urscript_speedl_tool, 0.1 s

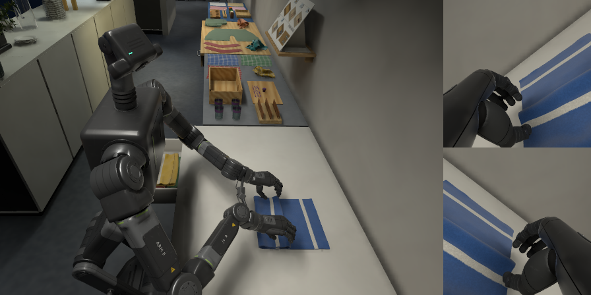R 258 872 620, 42 91 1, 90 -42 4, 41, tips 15 19 124, 21 75 125, 4 74 125, -12 72 122, -28 74 109. L 249 874 818, 42 91 2, -91 42 -3, 40, tips 15 -19 124, 21 -74 125, 4 -74 126, -12 -71 122, -28 -76 109. Base. Camera 1731, 3 61 79, 100 -4 0

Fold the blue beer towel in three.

speedl(in_tool([0.000, 0.000, 0.000, 0.00, 0.00, 0.00]), a=5) # right
rq_move(155) # right
set_thumb([0.001, 0.010, -0.001]) # right
set_index([0.000, 0.000, 0.000]) # right
set_middle([0.000, 0.000, 0.000]) # right
set_ring([0.000, 0.000, 0.000]) # right
set_little([0.000, 0.000, 0.000]) # right
speedl(in_tool([0.000, 0.000, 0.000, 0.00, 0.00, 0.00]), a=5) # left
rq_move(155) # left
set_thumb([0.000, 0.000, 0.000]) # left
set_index([0.000, 0.000, 0.000]) # left
set_middle([0.000, 0.000, 0.000]) # left
set_ring([0.000, 0.000, 0.000]) # left
set_little([0.000, 0.000, 0.000]) # left
set_base([0.000, 0.000, 0.00])
